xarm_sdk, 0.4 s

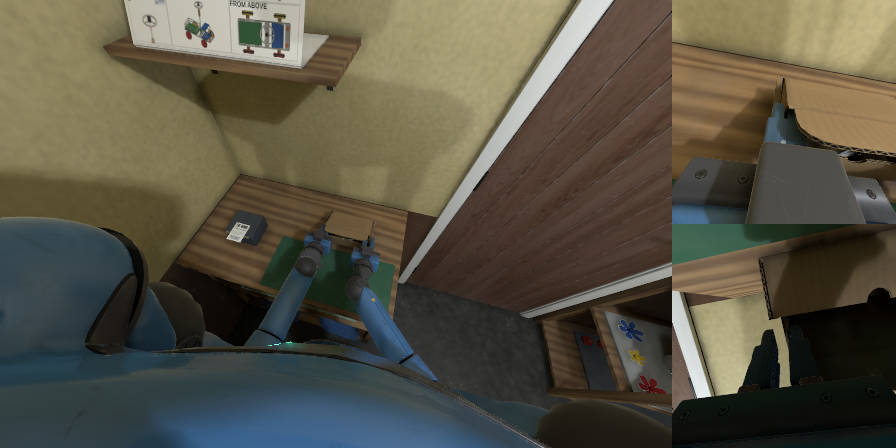R 540 -4 82, 95 -4 -30, 4 100 0, 16. L 566 173 76, 95 -4 -30, -4 -100 -1, 2. Base. Head 14 56. Camera 100 17 825, 54 13 -83, 24 -97 0
right.set_servo_cartesian([540.1, -3.6, 82.3, -179.5, 72.5, 178.0])
right.set_gripper_position(145)
left.set_servo_cartesian([566.2, 173.4, 76.2, -178.6, -72.4, -3.9])
left.set_gripper_position(18)
base.move(0.0, 0.0, 0.0)
head.move(13.9, 55.9)

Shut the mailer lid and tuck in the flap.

right.set_servo_cartesian([518.9, -41.0, 107.3, -208.6, 66.8, 150.1])
left.set_servo_cartesian([566.4, 173.2, 76.1, -178.8, -72.5, -3.7])
left.set_gripper_position(0)
base.move(0.1, 0.0, 0.0)
